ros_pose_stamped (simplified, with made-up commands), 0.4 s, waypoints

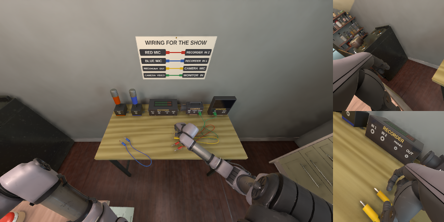R 464 -433 12, 8 12 -99, 82 -57 0, 11, tips 15 28 109, 23 65 109, 5 43 74, -11 40 66, -27 38 60. L 586 204 310, 9 -4 -100, -93 -36 -7, 96, tips 15 12 123, 26 -105 124, 5 -106 125, -16 -106 122, -40 -102 103. Base. Head -46 49. Camera 215 -56 780, 46 -47 -75, -72 -70 0
right_pose: {position: {x: 0.4642, y: -0.4326, z: 0.0122}, orientation: {x: -0.883, y: -0.464, z: -0.061, w: 0.034}}
right_gripper: {position: 0.0113}
right_thumb: {thumb_x: 0.0154, thumb_y: 0.0278, thumb_z: 0.1087}
right_index: {index_x: 0.0225, index_y: 0.0648, index_z: 0.1094}
right_middle: {middle_x: 0.0050, middle_y: 0.0435, middle_z: 0.0744}
right_ring: {ring_x: -0.0113, ring_y: 0.0401, ring_z: 0.0661}
right_little: {little_x: -0.0270, little_y: 0.0376, little_z: 0.0597}
left_pose: {position: {x: 0.5859, y: 0.2043, z: 0.3102}, orientation: {x: -0.822, y: 0.567, z: -0.048, w: 0.008}}
left_gripper: {position: 0.0960}
left_thumb: {thumb_x: 0.0150, thumb_y: 0.0120, thumb_z: 0.1231}
left_index: {index_x: 0.0259, index_y: -0.1054, index_z: 0.1244}
left_middle: {middle_x: 0.0050, middle_y: -0.1062, middle_z: 0.1253}
left_ring: {ring_x: -0.0161, ring_y: -0.1063, ring_z: 0.1217}
left_little: {little_x: -0.0397, little_y: -0.1020, little_z: 0.1032}
base: {forward: 0.0000, left: 0.0000, turn_left: 0.000}
head: {pan: -0.797, tilt: 0.852}

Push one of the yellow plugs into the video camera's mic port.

right_pose: {position: {x: 0.4646, y: -0.4322, z: -0.0048}, orientation: {x: -0.883, y: -0.464, z: -0.062, w: 0.033}}
right_gripper: {position: 0.0110}
right_thumb: {thumb_x: 0.0155, thumb_y: 0.0279, thumb_z: 0.1087}
right_index: {index_x: 0.0223, index_y: 0.0647, index_z: 0.1096}
right_middle: {middle_x: 0.0050, middle_y: 0.0433, middle_z: 0.0746}
right_ring: {ring_x: -0.0113, ring_y: 0.0401, ring_z: 0.0664}
right_little: {little_x: -0.0270, little_y: 0.0376, little_z: 0.0600}
left_pose: {position: {x: 0.5860, y: 0.2044, z: 0.3102}, orientation: {x: -0.822, y: 0.567, z: -0.048, w: 0.008}}
base: {forward: -0.0003, left: -0.0001, turn_left: 0.000}
